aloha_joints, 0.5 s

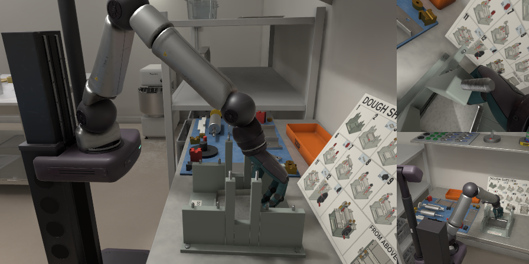R joints 34 34 10 95 3 28 -34, 542 -213 33, -23 -11 -97, 97 3 -23, 0, tips 15 38 124, 20 52 126, 4 53 126, -13 51 122, -28 49 109. Torso joints 574. Base. Camera 450 -843 439, -9 94 -34, 100 8 -2
[0.591, 0.595, 0.173, 1.658, 0.049, 0.491, -0.586, 0.00, 0.015, 0.038, 0.124, 0.020, 0.052, 0.126, 0.004, 0.053, 0.126, -0.013, 0.051, 0.122, -0.028, 0.049, 0.109, 0.574, 0.000, 0.000, 0.000]

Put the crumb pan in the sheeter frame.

[0.620, 0.595, 0.197, 1.670, 0.078, 0.464, -0.625, 0.00, 0.017, 0.056, 0.117, 0.020, 0.041, 0.121, 0.004, 0.050, 0.124, -0.013, 0.049, 0.121, -0.028, 0.049, 0.109, 0.574, 0.000, 0.000, 0.000]
